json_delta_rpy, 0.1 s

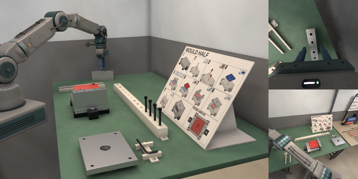R 744 8 934, 0 0 -100, 90 43 0, 50. Base. Camera -532 -1006 1263, 82 50 -29, 51 -86 -3

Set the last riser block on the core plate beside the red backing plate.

{"arm": {"position": {"x": -0.3, "y": -0.4, "z": -6.9}, "rotation": {"roll": -0.1, "pitch": 0.2, "yaw": 0.2}}}
